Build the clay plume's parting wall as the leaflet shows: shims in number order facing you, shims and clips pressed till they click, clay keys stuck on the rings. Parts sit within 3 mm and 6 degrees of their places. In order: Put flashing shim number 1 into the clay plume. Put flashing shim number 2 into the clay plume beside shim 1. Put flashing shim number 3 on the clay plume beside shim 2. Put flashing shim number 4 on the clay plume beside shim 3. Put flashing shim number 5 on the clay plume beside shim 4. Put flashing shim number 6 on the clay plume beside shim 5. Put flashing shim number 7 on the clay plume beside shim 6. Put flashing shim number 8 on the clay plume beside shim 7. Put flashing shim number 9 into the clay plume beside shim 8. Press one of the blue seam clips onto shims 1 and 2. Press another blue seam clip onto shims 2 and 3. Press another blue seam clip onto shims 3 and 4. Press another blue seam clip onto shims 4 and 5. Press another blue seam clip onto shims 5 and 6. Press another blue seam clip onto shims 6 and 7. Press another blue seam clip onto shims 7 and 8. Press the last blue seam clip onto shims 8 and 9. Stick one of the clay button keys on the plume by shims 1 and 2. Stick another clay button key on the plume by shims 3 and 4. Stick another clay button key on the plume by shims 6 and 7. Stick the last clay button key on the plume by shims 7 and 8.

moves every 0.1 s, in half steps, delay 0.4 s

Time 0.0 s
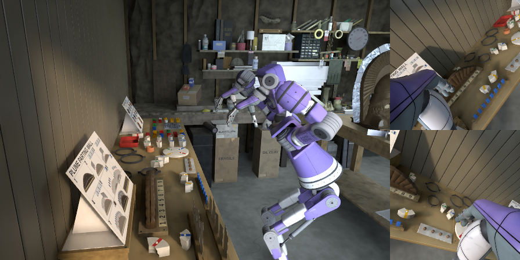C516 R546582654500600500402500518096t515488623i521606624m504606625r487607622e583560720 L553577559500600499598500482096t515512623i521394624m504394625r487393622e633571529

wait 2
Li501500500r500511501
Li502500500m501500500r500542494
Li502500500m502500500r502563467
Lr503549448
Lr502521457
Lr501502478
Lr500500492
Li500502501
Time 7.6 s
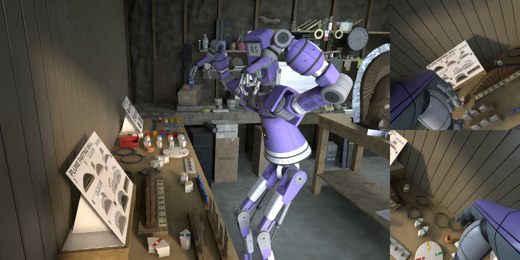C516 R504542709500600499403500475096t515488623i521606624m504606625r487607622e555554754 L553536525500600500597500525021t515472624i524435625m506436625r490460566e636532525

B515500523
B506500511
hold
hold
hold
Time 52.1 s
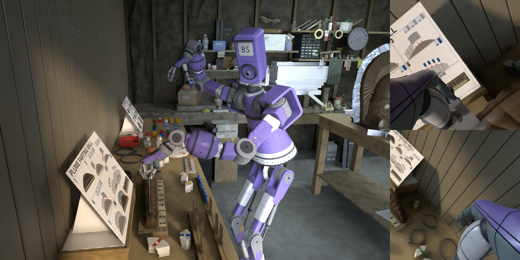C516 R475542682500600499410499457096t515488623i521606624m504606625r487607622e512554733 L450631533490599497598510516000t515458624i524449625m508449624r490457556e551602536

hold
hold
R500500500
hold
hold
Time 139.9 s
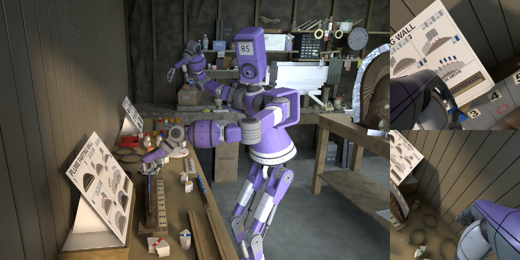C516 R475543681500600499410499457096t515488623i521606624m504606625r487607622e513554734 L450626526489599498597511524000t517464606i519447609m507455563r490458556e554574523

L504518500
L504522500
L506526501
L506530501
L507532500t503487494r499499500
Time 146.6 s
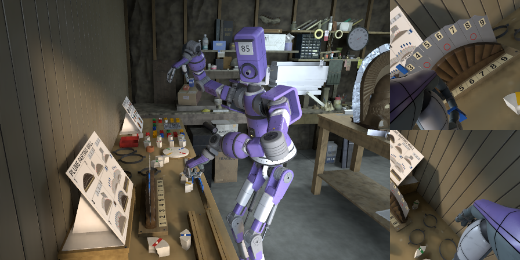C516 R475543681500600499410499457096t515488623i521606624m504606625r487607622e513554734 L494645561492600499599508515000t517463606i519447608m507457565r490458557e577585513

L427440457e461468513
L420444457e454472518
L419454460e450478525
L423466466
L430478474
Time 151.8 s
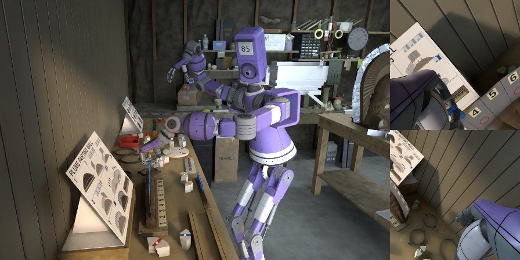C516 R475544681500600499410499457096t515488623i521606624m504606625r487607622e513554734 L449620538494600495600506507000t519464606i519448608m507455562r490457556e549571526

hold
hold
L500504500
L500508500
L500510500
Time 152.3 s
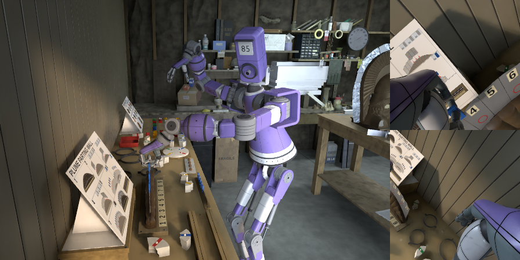C516 R475544681500600499410499457096t515488623i521606624m504606625r487607622e513554734 L448622538494600495600506508000t519464606i519448608m507455562r490457556e549572527

L500510500
L500510500
L500510500
L503512501
L503516501
L503520501
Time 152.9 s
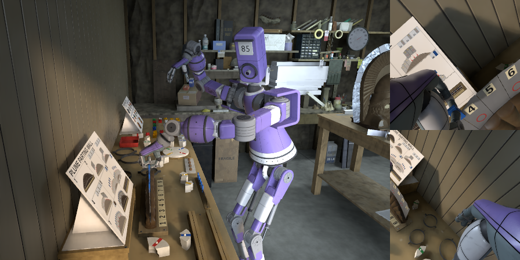C516 R475544681500600499410499457096t515488623i521606624m504606625r487607622e513554734 L449624538494600495600506508000t519464606i519448608m507455562r490457556e549573527

R497500499 L506524501
L506528501
L506532501
L506534501
L497500499501500497500
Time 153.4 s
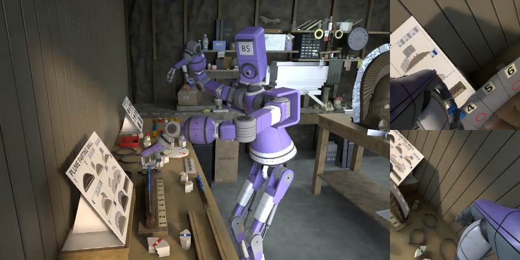C516 R475544681500600499410499457096t515488623i521606624m504606625r487607622e513554734 L449625538493600495599507508000t519464606i519447608m507455562r490457556e549574527

L497498499
hold
hold
hold
hold
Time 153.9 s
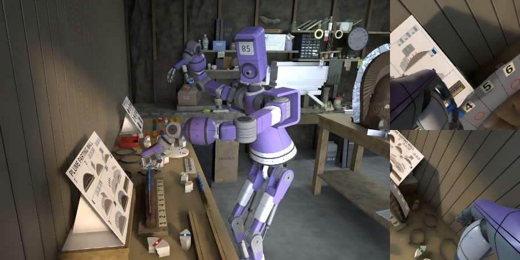C516 R475544681500600499410500457096t515488623i521606624m504606625r487607622e513554734 L449626538494600495600506508000t518463605i519446608m507455562r490457556e549574527

L500500500t501491496i502509495
Lt500499500i500501500
L498498501t500501500i500499500
L501494502t500502500i499498500
L504476502t500502500i500498500
L510460508t500503500i499497500
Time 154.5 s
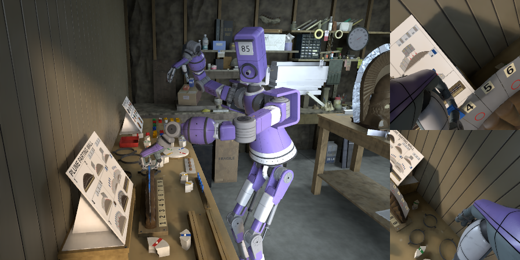C516 R474543681500600499410499457096t515488623i521606624m504606625r487607622e513554734 L449626538494600495599506508000t519463605i519447609m507455562r490457556e549574526

L535468525t499508502i498489499m500501504r500501503
L562490544t499506501i498489498m500502507r500501505
L575514554502498499500t499503500i499494498m500502507r500501505e546502468
L577534557t500499499i500499499m499500506r500501505e542510473
L576548555503498501500t500499500i500501500m499500505r500501505e539522479
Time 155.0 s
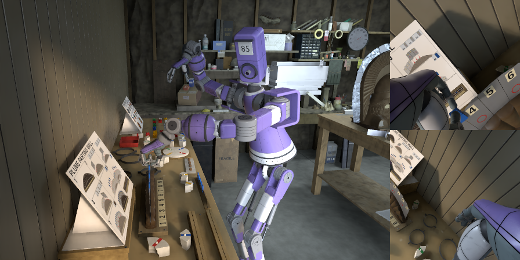C516 R474544681500600499410499457096t515488623i521606624m504606625r487607622e513554734 L450621539494600495599507508002t519466606i519443610m507455562r490457556e550572525

L576552555503496501500e535528484
L573550553m500500502
R500502500 L574554555502498499500
L574554555503498501500
L571552551503498501500
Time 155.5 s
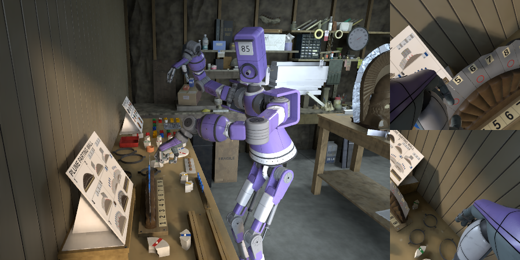C516 R474544681500600499410499457096t515488623i521606624m504606625r487607622e513554734 L469625553493600496599507509011t518471606i517434607m506457572r490459564e561574518

L571556551502498499500e517538504
L568558549502496499500e513538506
L567566547e514546510
L562570544e516550514
L548564531500500500500e516544514
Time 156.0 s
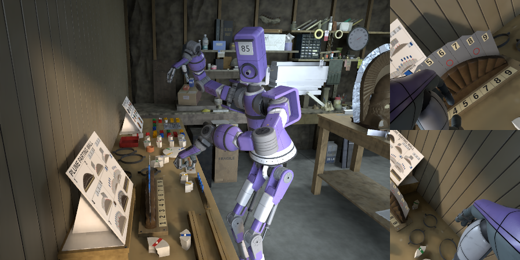C516 R474544681500600499410499457096t515488623i521606624m504606625r487607622e513554734 L489639567492600498599508512011t518471607i517434608m506457574r490459565e569584516

L536560522e513538513
L523552514e511530510
L513538506e507520507
L506522501
hold
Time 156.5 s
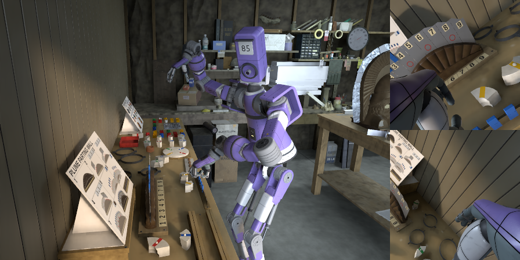C516 R474544681500600499410499457096t515488623i521606624m504606625r487607622e513554735 L506656579492600498599508514011t518471606i517434608m506457574r490459566e573596519

L500500500
hold
L500502500t500498500i501503500
L500508500t500495500i501505500
L500516500501500502500
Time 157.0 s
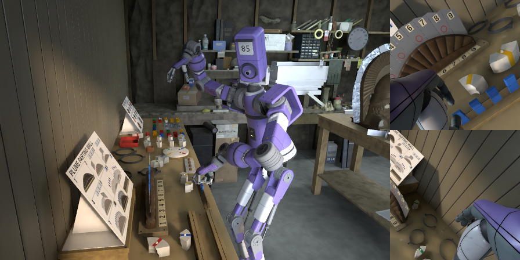C516 R474544681500600499410499457096t515488623i521606624m504606625r487607622e513554735 L510665581492600498599508514011t518471606i517434608m506457574r490459566e575601521

L500518500i500505500
L500516500i500505500
L500508500t499499500i500505500
Lt500498500i501505500
Lt500497500i501505500
Lt500497500i501505500
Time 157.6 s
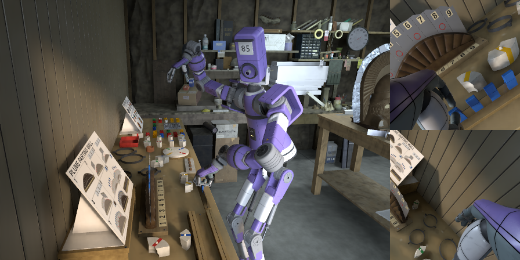C516 R474544681500600499410499457096t515488623i521606624m504606625r487607622e513554735 L510668581491600499599509514003t518466607i518440608m506457574r490459566e575602521

Lt500501499i500501499
Lt501496497i501505496m500500499r500500499
Lt502490493i502511492m500500497r500500497
R500500500 L500498500t502486492i503514491
L501486502m500500497r500500497
L499470498t502486492i503515491m500500497r500500497
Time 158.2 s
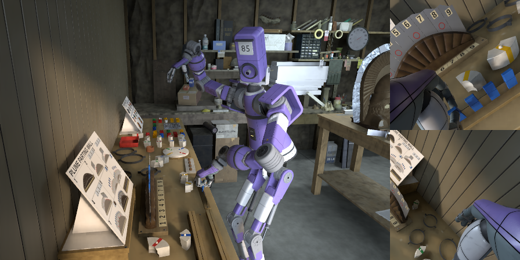C516 R474544681500600499410499457096t515488623i521606624m504606625r487607622e513554735 L509669581491600499599509514000t517464607i519446609m506457574r490459566e576603521

L488456493m500500497
L474446486m500500497r500499497e486466485
L458440475t502485491m500500497e480456484
L443434468500498500500e480452487
L436430463i503514489m500500497r500499497e479452490
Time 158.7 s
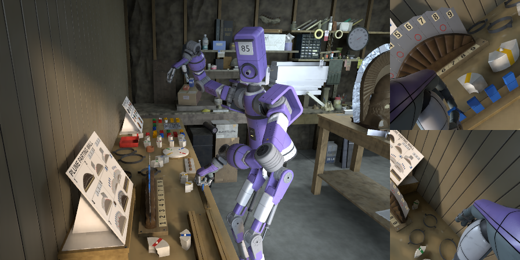C516 R474544681500600499410499457096t515488623i521606624m504606625r487607622e513554735 L509666581491600499599509514000t518463606i519447608m506456570r490459561e576602521

L432428461501496502500e476452492
L432432461501494502500e475456495
L429428460499494503500m500499499r500499499e475456497
L431430459499496503500
L430430457499494503500
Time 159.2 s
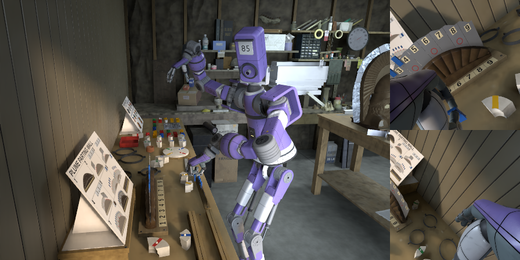C516 R474544681500600499410499457096t515488623i521606624m504606625r487607622e513554735 L497648574491600499598509515000t517463606i519447609m506456565r490458558e571590517

L428432459499494503500
L425436461499494503500
L420442461e460464519
L418448462
L423462469498498501500
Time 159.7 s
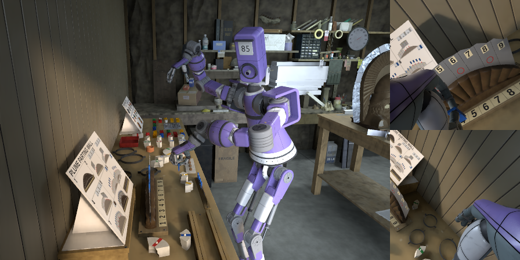C516 R474544681500600499410499457096t515488623i521606624m504606625r487607622e513554734 L478630563489599499597511520000t517463606i519447608m506456563r490457555e564579517

L432480475
L444492484
L460500490
L478502495
L494502499
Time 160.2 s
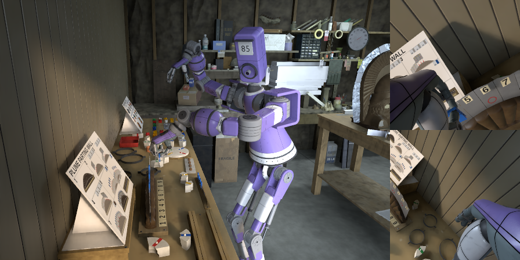C516 R474544681500600499410499457096t515488623i521606624m504606625r487607622e513554734 L456615553489599498597511523000t517463606i519447608m506455563r490457555e552571523

hold
hold
L500502500
L500506500
L502508499
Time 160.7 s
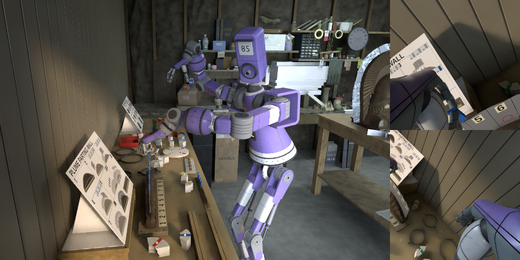C516 R474544681500600499410499457096t515488623i521606624m504606625r487607622e513554734 L447614550489599498597511523000t517463606i519447608m506455563r490457555e546571529

L502510499
L500510500
L500510500
L500510500t503486492i503515489
L500510500
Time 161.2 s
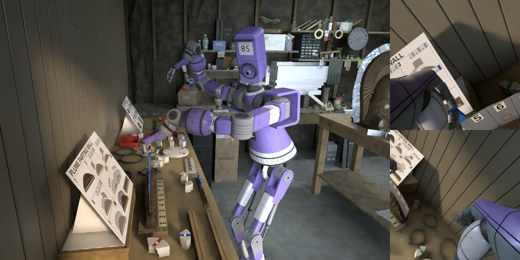C516 R474544681500600499410499457096t515488623i521606624m504606625r487607622e513554734 L447615550489599497597512523000t517463606i519447608m506455563r490457555e547571528

L500510500
L500510500
L500510500
L502510499
L502510499e502498499
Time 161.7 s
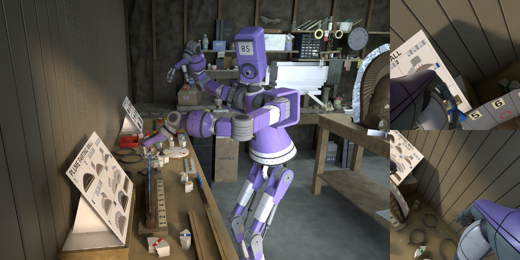C516 R474544681500600499410499457096t515488623i521606624m504606625r487607622e513554734 L447618550488599497597512523000t517463606i519447608m506455563r490457555e547573529

L503512501
L503512501
L503514501502500499500
L506516501
L506522501
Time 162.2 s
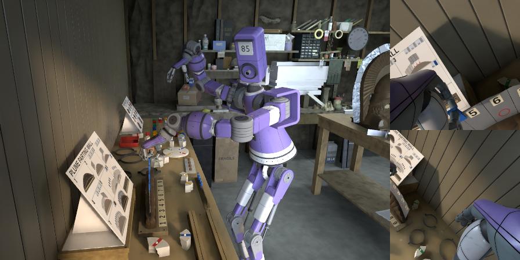C516 R474544681500600499410499457096t515488623i521606624m504606625r487607622e513554734 L447620550488599497597512523000t517463606i519447608m506455563r490457555e547574529

L506526501
L507528500
L507530500t502487494
L507532500
L507534500
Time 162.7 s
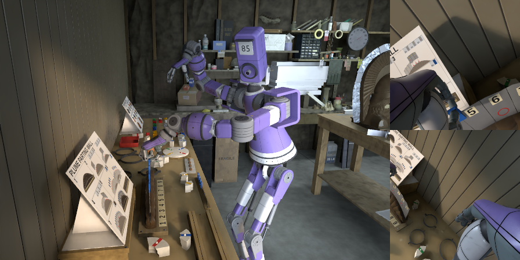C516 R474544681500600499410499457096t515488623i521606624m504606625r487607622e513554735 L447621550488599498596512523000t517463605i519446608m506455563r490457555e547574529

R499500498 L499498498500500500500
L502494499499500498500
Lt502487493i503516489
L502498499500500500500
hold
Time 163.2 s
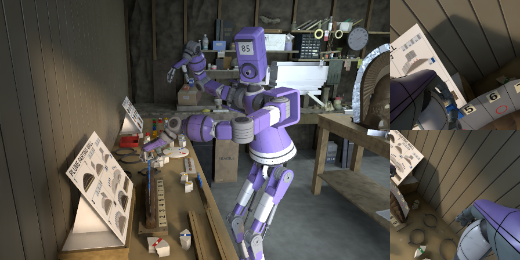C516 R474544681500600499410499457096t515488623i521606624m504606625r487607622e513554735 L447624550487599498596513523000t517462604i519445608m506455563r490457555e547576529

hold
L503496498t502490495i502512493
Lt501497499i501504498
L502494499t500501500i500499500
L503490501t500502500
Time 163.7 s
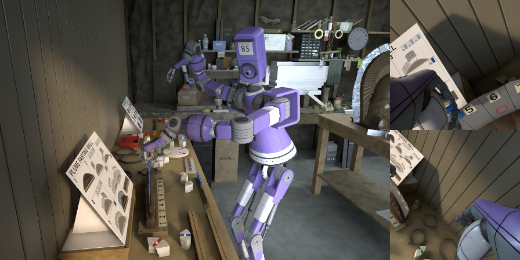C516 R474544681500600499410499457096t515488623i521606624m504606625r487607622e513554734 L447623550488599498597512523000t517462605i519446609m506455563r490457555e547575529

L506474501t500503500i500498500
L512458507t500503500i500498499
L536468527499502498500t500507502i499493498m500501502r500501502
L564490544t500508501i498492497m500501506r500502506e529492474
L576514551501502497500t501505501i499494499r500503506e535504473
L580534553501504497500t500501500m500500506r500502506e534516478
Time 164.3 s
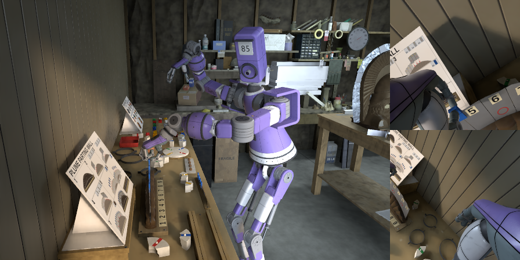C516 R474544681500600499410499457096t515488623i521606624m504606625r487607622e513554734 L448619550488599498596512523001t517464605i519442611m506455563r490457555e548574528

L578548554501504497500m500500505r500501505e530524483
L574552552501504497500i500501500m500500504e525528486
L576554551501504497500e521532491
L575552549501504497500m500500501e518532495
L574554552501504497500m500500501e516534499
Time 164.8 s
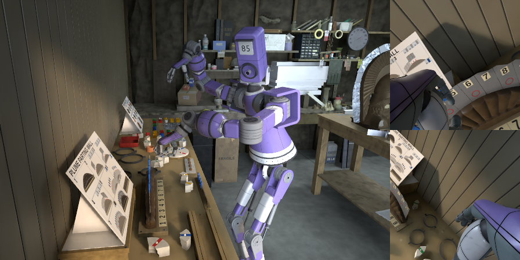C516 R474544681500600499410499457096t515488623i521606624m504606625r487607622e513554735 L467621563489599498597511521011t517471607i518434608m506457571r490460563e555574522

L573556550501504497500r500500501e514536503
L572560549501504497500
L571564547501504497500
L562568541501504497500
L557574537e511548514
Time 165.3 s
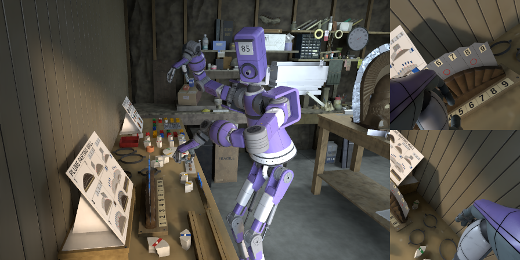C516 R474544681500600499410499457096t515488623i521606624m504606625r487607622e513554734 L487635577490599498598510517010t517471607i518435608m506457574r490460565e561583520

L546574527e510544515
L533566517e511540514
L519552511e512530511
L510538505e508520509
L506522501
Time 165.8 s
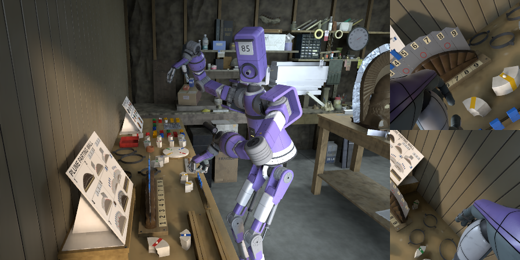C516 R474544681500600499410499457096t515488623i521606624m504606625r487607622e513554735 L505654588492600499599508515010t517471607i518435608m506457574r490460566e564596523

hold
hold
hold
L497510499t500495500i500505500
L496518500
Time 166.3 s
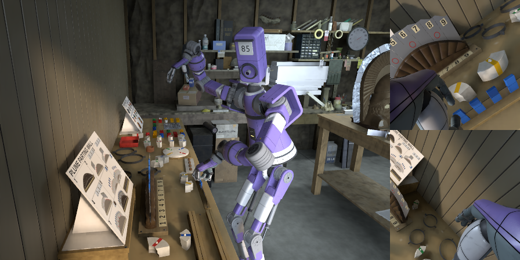C516 R474544681500600499410499457096t515488623i521606624m504606625r487607622e513554734 L509664590492600499599508515010t517471607i518435608m506457574r490460566e567603525

L497520502i501505500
L498518501499502503500i501505500
L500512500i501505500
L499504498500500500500t500499500i500505500
Lt500497500i500505500
Li500505500
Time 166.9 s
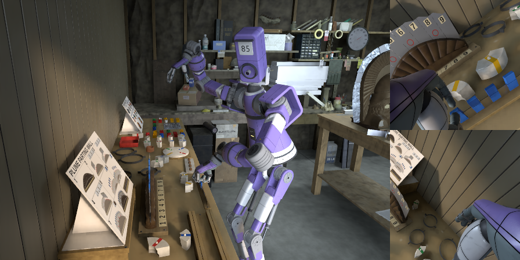C516 R474544681500600499410499457096t515488623i521606624m504606625r487607622e513554734 L508667590492600499599508515004t517467607i518439608m506457574r490460566e567604526

Lt500501499i500501499
Lt501495496i501506495m500500499r500500498
Lt502489493i502511492m500500497r500500497
L501498502t502485492i503513491
L501484502t502486492m500500497r500500497
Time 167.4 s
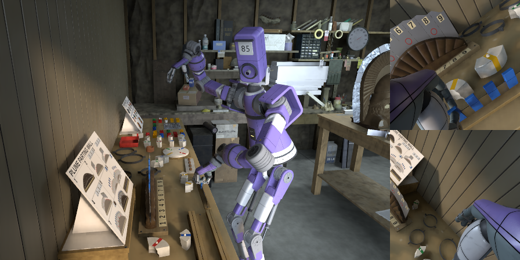C516 R474544681500600499410499457096t515488623i521606624m504606625r487607622e513554734 L508669590491600499599509514000t517464607i519446609m506457574r490460566e568605526

L498470501t502485492i502515491m500500497r500500497
L488456493m500500497e491474489
L476448485m500500497r500499497e484462486
L459440477t503485491i503514489m500500497
L443434470
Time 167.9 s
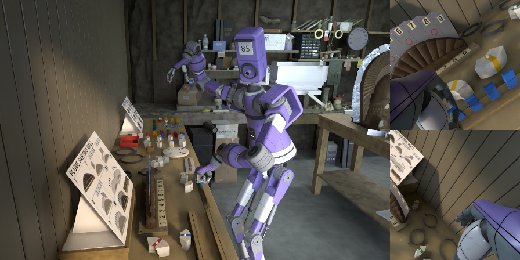C516 R474544681500600499410499457096t515488623i521606624m504606625r487607622e513554734 L508667590491600499599509514000t517463606i519447608m506457571r490460563e567605526

L433428467500498500500m500500497r500499497
L431428464501496502500e476448492
L432430465499494503500e478450495
L431428464499494503500m500499499r500499499e478454500
L429428465501494502500e477456501
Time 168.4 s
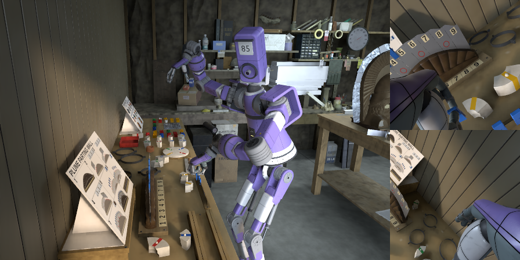C516 R474544681500600499410499457096t515488623i521606624m504606625r487607622e513554735 L499653585491600499599509514000t517464606i519447609m506457566r490459559e564595523

L430432462500494500500e474460505
L427432464499496503500e475460509
L425436465499496503500
L421440463499496503500
L418448465499496503500
